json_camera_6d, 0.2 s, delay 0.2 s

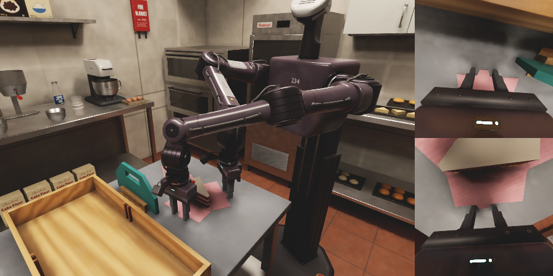R 74 195 847, 1 91 41, -28 -39 88, 38. L -87 243 744, 1 91 41, -81 -23 54, 38. Base. Camera 540, -1 -91 -41
{"right": {"position": [0.074, 0.195, 0.847], "rotation": [-0.961, 0.124, -0.248, -0.277, -0.393, 0.877], "gripper": 0.038}, "left": {"position": [-0.087, 0.243, 0.744], "rotation": [-0.585, 0.335, -0.738, -0.811, -0.230, 0.538], "gripper": 0.038}, "base": [0.000, 0.000, 0.000]}

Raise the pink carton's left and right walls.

{"right": {"position": [0.072, 0.200, 0.848], "rotation": [-0.962, 0.119, -0.245, -0.272, -0.390, 0.879], "gripper": 0.034}, "left": {"position": [-0.086, 0.246, 0.747], "rotation": [-0.585, 0.335, -0.738, -0.811, -0.231, 0.538], "gripper": 0.034}, "base": [0.000, 0.000, 0.000]}
